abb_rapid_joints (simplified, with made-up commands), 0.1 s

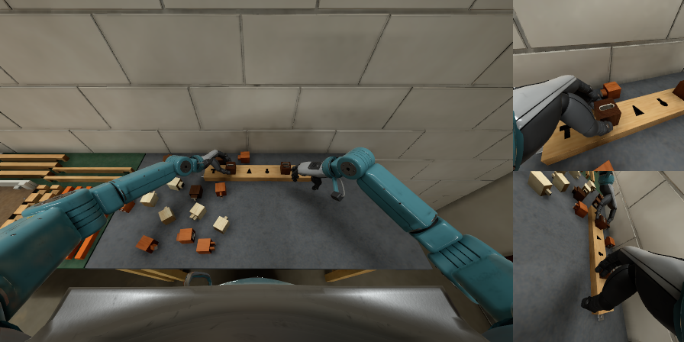R joints 26 37 -35 104 48 -64 -21, 462 -183 105, 11 -10 -99, 58 81 -2, 59, tips 15 10 125, 21 84 125, 4 84 125. L joints 50 31 -73 63 80 -17 31, 576 121 58, 0 -65 -76, -100 -2 1, 37, tips 15 -20 124, 21 -72 125, 4 -72 125. Torso joints 432. Base. Camera 107 0 641, 61 0 -79, 0 -100 0
T_ROB_R: MoveAbsJ [26.2,37.1,-35.3,104.1,47.9,-63.8,-20.9], v10, fine, tool0;
T_ROB_R: g_MoveTo 58.9;
T_ROB_R: Set_thumb [14.8,9.8,124.6];
T_ROB_R: Set_index [21.1,83.6,125.3];
T_ROB_R: Set_middle [4.2,83.7,125.1];
T_ROB_L: MoveAbsJ [50.2,31.1,-73.2,63.4,80.1,-17.3,31.5], v10, fine, tool0;
T_ROB_L: g_MoveTo 37.3;
T_ROB_L: Set_thumb [14.8,-19.9,124.4];
T_ROB_L: Set_index [21.1,-71.9,125.4];
T_ROB_L: Set_middle [3.5,-72.5,125.2];
Set_torso [431.6];
Set_base [0.0,0.0,0.0];

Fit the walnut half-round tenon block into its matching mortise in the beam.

T_ROB_R: MoveAbsJ [24.2,42.1,-38.1,108.8,52.3,-58.7,-35.3], v200, fine, tool0;
T_ROB_R: g_MoveTo 58.7;
T_ROB_R: Set_thumb [14.9,10.1,124.5];
T_ROB_R: Set_index [21.1,83.7,125.3];
T_ROB_L: MoveAbsJ [50.2,31.3,-73.2,63.6,79.9,-17.4,31.8], v10, fine, tool0;
T_ROB_L: g_MoveTo 39.6;
T_ROB_L: Set_thumb [14.8,-18.5,124.4];
T_ROB_L: Set_index [21.1,-73.8,125.4];
T_ROB_L: Set_middle [3.5,-74.9,125.2];
Set_base [-0.1,0.1,0.0];
